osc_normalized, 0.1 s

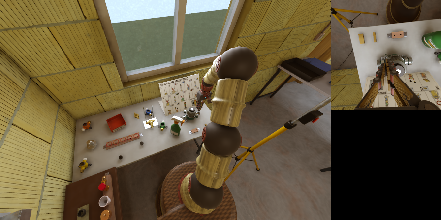R 523 -337 162, 0 0 -100, 7 100 0, 4. Base. Camera 47 158 941, 57 -23 -79, -38 -93 0

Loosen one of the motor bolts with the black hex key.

[-0.003, 0.002, -0.006, -0.003, 0.000, 0.050, 1.00, 0.000, 0.000, 0.000]
